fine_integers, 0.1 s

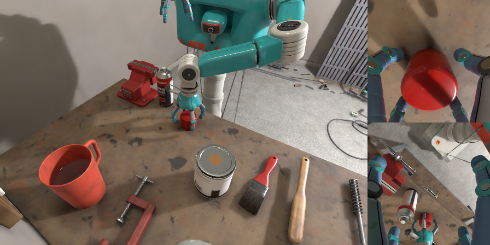R 269 -93 1209, 0 0 -100, 0 100 0, 126, tips 0 -73 123, 72 0 123, 0 72 123, -72 0 123. L 511 123 935, 0 0 -100, -67 -74 0, 85, tips 0 49 123, 49 0 123, 0 -49 123, -49 0 123. Camera 974 401 1448, -60 -39 -70, -54 84 0
26853,-9294,120906,8,-31396,1,12610,0,-7255,12322,7237,0,12328,0,7237,12328,-7237,0,12328,51059,12255,93495,-29283,11312,63,8484,0,4911,12314,4888,0,12334,0,-4913,12326,-4898,0,12346

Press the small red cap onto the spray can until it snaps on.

26868,-9300,120902,7,-31406,0,12610,0,-7253,12323,7235,0,12329,0,7235,12329,-7235,0,12329,51064,12246,93562,-29286,11311,46,7468,0,4011,12314,4088,0,12334,0,-4113,12326,-4098,0,12346
